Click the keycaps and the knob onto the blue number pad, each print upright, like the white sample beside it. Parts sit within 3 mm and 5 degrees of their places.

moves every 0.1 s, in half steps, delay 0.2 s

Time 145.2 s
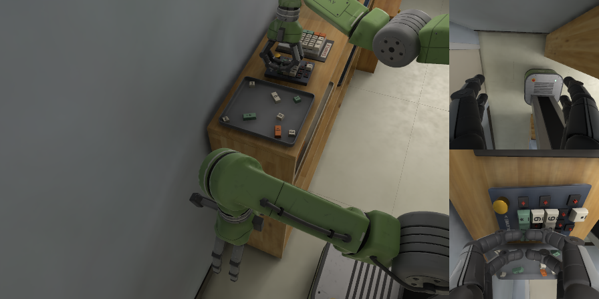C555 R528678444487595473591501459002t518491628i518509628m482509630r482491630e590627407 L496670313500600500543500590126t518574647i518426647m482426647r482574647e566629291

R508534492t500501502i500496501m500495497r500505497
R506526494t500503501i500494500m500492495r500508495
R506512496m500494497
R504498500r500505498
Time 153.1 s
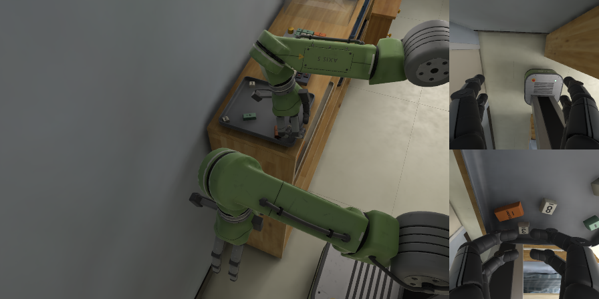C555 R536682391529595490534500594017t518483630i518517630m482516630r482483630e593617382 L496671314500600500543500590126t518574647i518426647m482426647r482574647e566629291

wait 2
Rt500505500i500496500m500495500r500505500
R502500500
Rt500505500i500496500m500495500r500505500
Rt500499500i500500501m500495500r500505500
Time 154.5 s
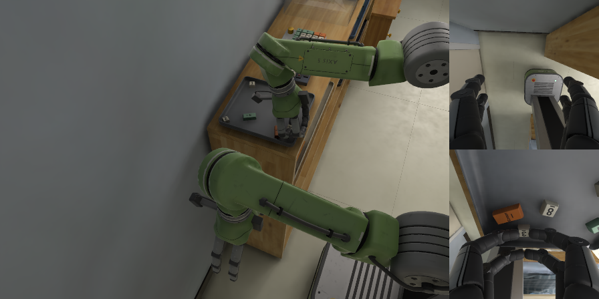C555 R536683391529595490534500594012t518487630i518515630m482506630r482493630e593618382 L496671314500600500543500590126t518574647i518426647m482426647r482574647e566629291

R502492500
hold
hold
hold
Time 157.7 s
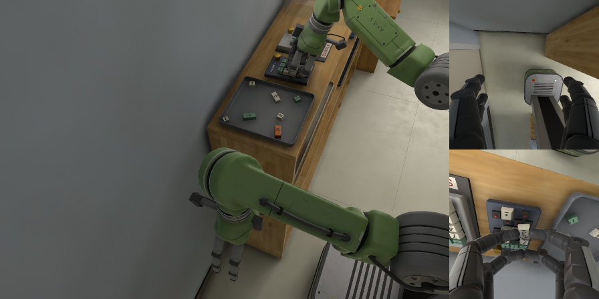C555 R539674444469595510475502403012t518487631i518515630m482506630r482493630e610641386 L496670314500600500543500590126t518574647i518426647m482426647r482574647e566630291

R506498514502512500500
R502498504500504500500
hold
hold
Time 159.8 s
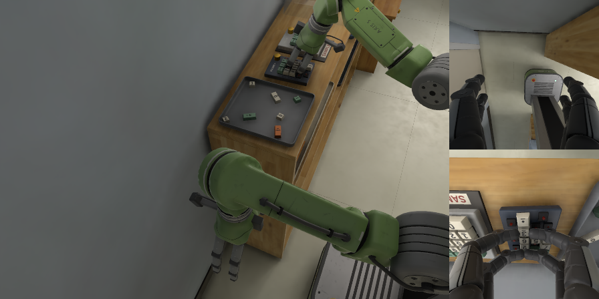C555 R541678450471594516459503409012t518487631i518515630m482506630r482493630e610642387 L496670314500600500543500590126t518574647i518426647m482426647r482574647e566630291

Rt500498500i500503500m500502500r500498500
R502498500t500497500i500503500m500503500r500497500
R502490500496500500500i500503500m500508500r500493500
R502482500494500500500t500499500i500501500r500493500
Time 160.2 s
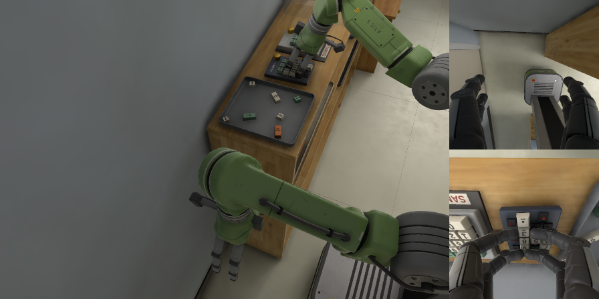C555 R541679450471594516459503409016t518485631i518517631m482508630r482492630e610642387 L496670314500600500543500590126t518574647i518426647m482426647r482574647e566630291

R500484498t500501500i500498500
R500492498498500498500
hold
hold
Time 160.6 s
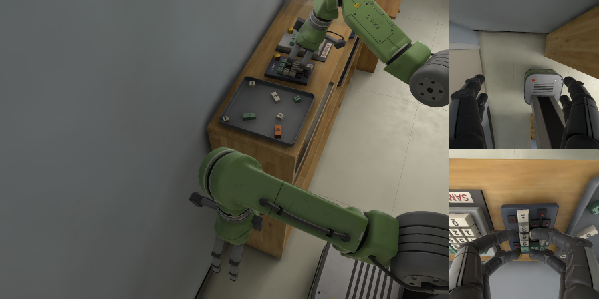C555 R541676450471595513459500409018t518484631i518517631m482515630r482485630e609641388 L496670314500600500543500590126t518574647i518426647m482426647r482574647e566630291

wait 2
Rt500504500i500497500m500497500r500503500
R500502498t500506500i500495500m500495500r500505500
Ri500495500
Rt500501499i500498499m500498499r500502499
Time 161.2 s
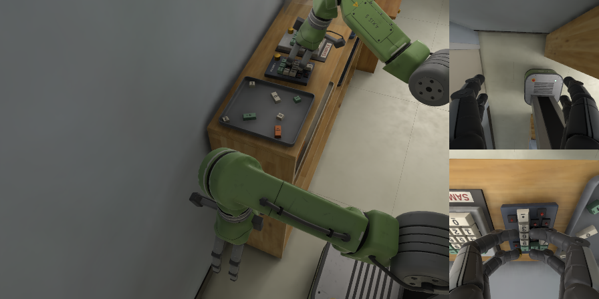C555 R541676450472595513459500409010t518487631i518514631m482513630r482486631e608641388 L496670314500600500543500590126t518574647i518426647m482426647r482574647e566630291

R502500500500500502500t500502498i500495498m500496498r500504498
Rt500499500i500499500m500499500r500501500
R502504500t500501499i500496499m500497499r500503499
R500508500t500500501i500501501m500501501r500500501
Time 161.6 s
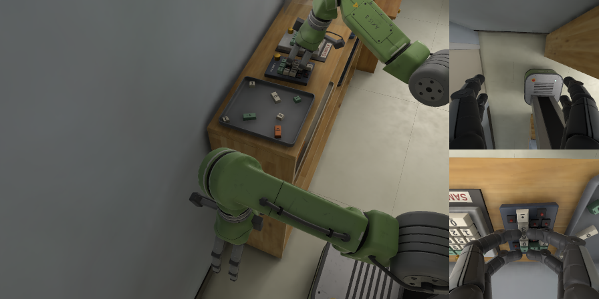C555 R541677450471595513459500409003t518490630i518509630m482509629r482490629e608641388 L496670314500600500543500590126t518574647i518426647m482426647r482574647e566630291

R500514498t500501500i500498500m500498500r500502500
R500522496t500502499i500496498m500495498r500504498
R502532496t500504499i500494497m500493496r500507496
R502538498t500502501i500496500m500495497r500505497
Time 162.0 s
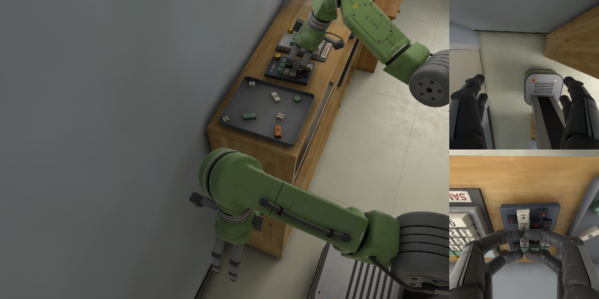C555 R540677450471595513459500409000t518491628i518507628m482509630r482491630e608641388 L496670314500600500543500590126t518574647i518426647m482426647r482574647e566630291

R502536498i500497501 L500500502
Rr500504498
R504526498i500496501m500496498
R504514498
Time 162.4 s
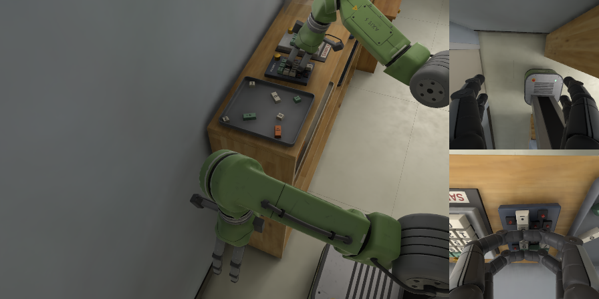C555 R540678450472595514459501409000t518493625i518506625m482506628r482494628e608641389 L496670313500600500543500590126t518574647i518426647m482426647r482574647e566630291

R504500498
R504488498
R504484500i500498500m500497499r500503499
R504484500t500497502i500505503m500504502r500496502
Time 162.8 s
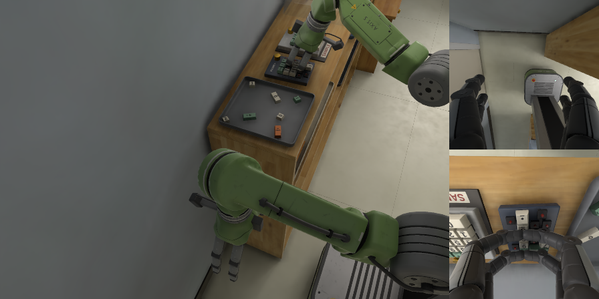C555 R540678450472595513459500409000t518493628i518505627m482506628r482494628e608641389 L495671314500600500543500590126t518574647i518426647m482426647r482574647e566630291

hold
Rm500503502
hold
hold
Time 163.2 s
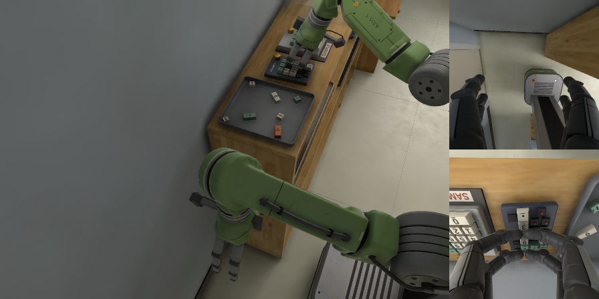C555 R541676450471595513459500409003t518490630i518509630m482509630r482491630e608641389 L496670314500600500543500590126t518574647i518426647m482426647r482574647e566630291

hold
R496498486500490500500t500497500i500503500m500503500r500497500
R487498468500478500500t500494501i500506500m500506500r500494501
R477498446500460500500m500506500
R471498429500444500500t500497500
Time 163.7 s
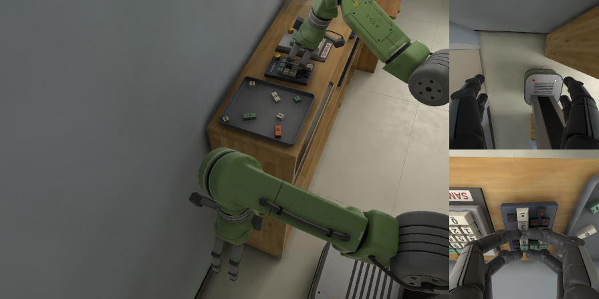C555 R540676449471595512461500408005t518489630i518511631m482510631r482489630e608641388 L496671314500600500543500590126t518574647i518426647m482426647r482574647e566630291

R466498417500434500500
R464500413500430500500r500499500
R466500411500428500500
R466498411498428500500
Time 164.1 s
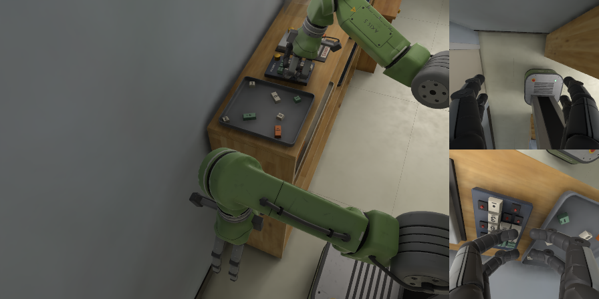C555 R533676433469595499504500400016t518484630i518516631m482516631r482484631e608640386 L496670314500600500543500590126t518574647i518426647m482426647r482574647e566630291

R468498413498428500500
R470500415500430500500
R474510420500436500500
R479520430498444500500
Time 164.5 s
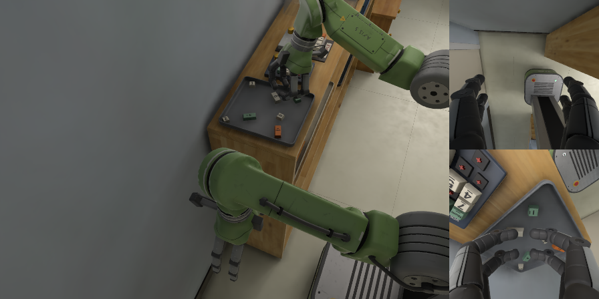C555 R526676414474595484553500415016t518484630i518516631m482516631r482484631e605638385 L496671314500600500543500590126t518574647i518426647m482426647r482574647e566630291

R485520450498460502500
R491512470498474502500
R498506486
R500502496500496500500
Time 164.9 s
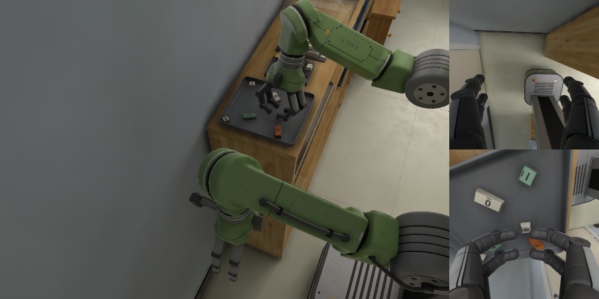C555 R522679401481595476578500438016t518484630i518516631m482516631r482484631e602638385 L496671314500600500543500590126t518574647i518426647m482426647r482574647e566630291

R502500500
hold
hold
hold
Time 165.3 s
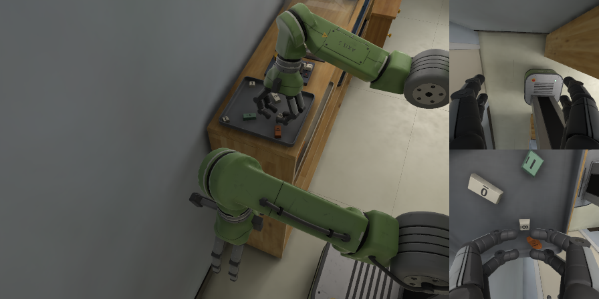C555 R522680400483595475582500443016t518484630i518516631m482516631r482484631e601637385 L496671314500600500543500590126t518574647i518426647m482426647r482574647e566630291

hold
R504508500
R504516498500502502500
R504516498
R504508498
R502502500
